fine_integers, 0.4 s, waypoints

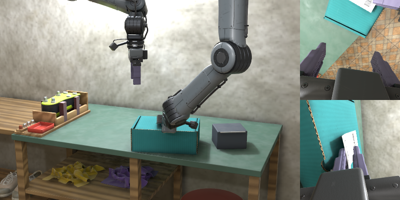R 279 39 117, 81 46 -36, 36 9 93, 15. L 280 167 278, 1 0 -100, -87 -49 -1, 94. Base. Camera -1396 -601 669, 89 38 -25, 39 -92 0
27870,3933,11703,12154,18718,13639,1534,27985,16747,27828,-27124,15778,-94,9400,0,0,0

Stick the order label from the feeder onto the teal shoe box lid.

27832,3893,11713,12174,18758,13603,1533,27978,16746,27814,-27128,15778,-94,9400,5,7,1
